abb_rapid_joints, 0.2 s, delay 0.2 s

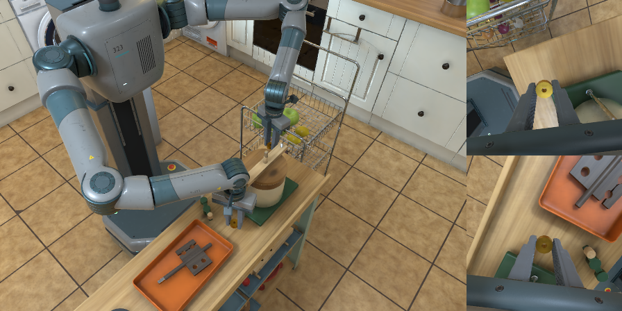R joints 74 24 -88 85 76 -84 -49, 655 -111 71, 0 0 -100, -94 -34 0, 29. L joints 96 43 -122 112 -97 63 148, 546 241 85, 1 0 -100, 98 -20 1, 28. Torso joints 727. Base. Camera 1048 -582 1090, -43 51 -75, 77 64 0
T_ROB_R: MoveAbsJ [74.1,24.5,-87.6,84.8,75.6,-84.3,-49.0], vmax, fine, tool0;
T_ROB_R: g_MoveTo 28.8;
T_ROB_L: MoveAbsJ [96.4,42.7,-121.6,111.9,-96.7,62.5,148.0], vmax, fine, tool0;
T_ROB_L: g_MoveTo 27.9;
Set_torso [726.5];
Set_base [0.0,0.0,0.0];

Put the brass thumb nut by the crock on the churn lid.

T_ROB_R: MoveAbsJ [82.4,24.6,-87.7,88.8,82.8,-88.7,-93.8], vmax, fine, tool0;
T_ROB_R: g_MoveTo 0.7;
T_ROB_L: MoveAbsJ [106.2,41.9,-116.8,111.6,-84.8,70.8,155.1], vmax, fine, tool0;
T_ROB_L: g_MoveTo 0.1;
Set_base [0.1,-0.1,0.0];
